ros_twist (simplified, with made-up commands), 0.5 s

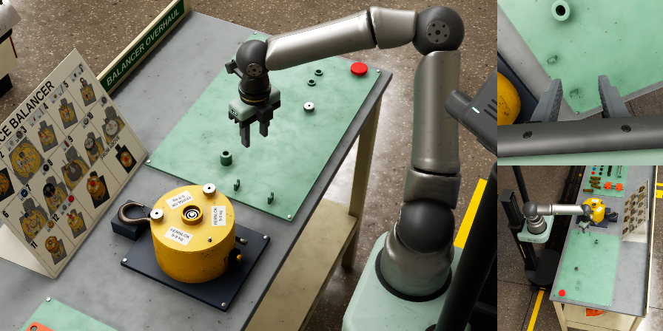R 460 -88 1071, 0 1 -100, -43 -90 -1, 42. Camera -28 951 2236, 29 -60 -74, -91 -42 -1

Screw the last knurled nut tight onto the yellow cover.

twist: {linear: {x: -0.032, y: -0.264, z: -0.076}, angular: {x: -0.01, y: 0.00, z: 1.17}}
gripper: {position: 0.042}
